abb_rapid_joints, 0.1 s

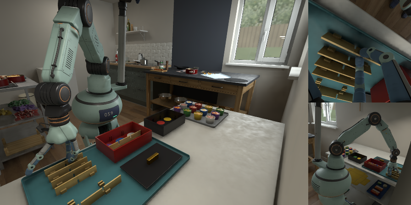R joints 43 40 102 10 32 -143, 340 -353 814, 0 -1 -100, -2 100 -1, 70, tips 0 -111 126, 8 4 145, -8 4 145. Torso joints 263. Base. Camera 882 -470 1194, -64 69 -33, 73 68 0
MoveAbsJ [43.4,39.9,102.3,10.3,31.9,-142.8], vmax, fine, tool0;
g_MoveTo 70.1;
Set_thumb [0.0,-111.4,126.5];
Set_index [7.7,4.4,145.5];
Set_middle [-7.7,4.4,145.4];
Set_torso [263.3];
Set_base [0.0,0.0,0.0];

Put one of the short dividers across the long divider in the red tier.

MoveAbsJ [43.6,38.6,102.9,10.6,32.1,-142.2], vmax, fine, tool0;
g_MoveTo 55.2;
Set_thumb [0.0,-111.5,126.4];
Set_index [-1.1,4.2,141.3];
Set_middle [1.1,4.3,141.3];
Set_base [-0.1,0.1,0.0];
